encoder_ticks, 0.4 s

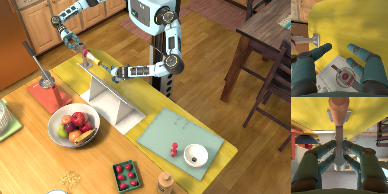R joints 41 53 -48 62 -52 89 -14, 477 -265 125, -11 89 -45, -99 -12 0, 8, tips 19 -12 131, 19 12 131, -19 15 131, -19 -16 131. L joints 61 56 -93 105 110 -39 -52, 403 75 69, -3 -72 -70, -21 69 -70, 31, tips 18 24 131, 19 -23 131, -19 -92 115, -19 24 131. Torso joints 857. Base. Camera 1016 1175 1360, -40 -49 -77, -78 62 1
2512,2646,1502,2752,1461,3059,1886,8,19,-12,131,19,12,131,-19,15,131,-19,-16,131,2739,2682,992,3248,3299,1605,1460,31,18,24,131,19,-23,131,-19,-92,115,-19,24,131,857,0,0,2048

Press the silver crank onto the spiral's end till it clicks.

2516,2642,1499,2749,1459,3064,1886,0,19,10,119,18,-23,107,-20,-22,107,-20,19,111,2741,2668,990,3244,3290,1610,1474,32,18,24,131,19,-23,131,-19,-92,116,-19,24,131,857,0,0,2048
